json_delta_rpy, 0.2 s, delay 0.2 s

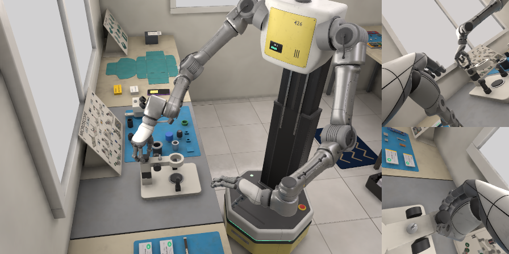R 761 -227 921, 0 1 -100, 99 16 0, 27, tips 15 28 134, 27 71 135, 6 72 135, -12 47 60. L 672 157 927, 30 -68 -67, -27 61 -74, 104, tips 9 10 133, 25 -112 135, 6 -113 135, -11 -113 131. Base. Camera 1396 696 1891, -57 -57 -59, -71 70 1

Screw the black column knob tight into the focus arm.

{"right": {"rotation": {"roll": 0.3, "pitch": 0.1, "yaw": -7.5}, "grip": 0.12}}
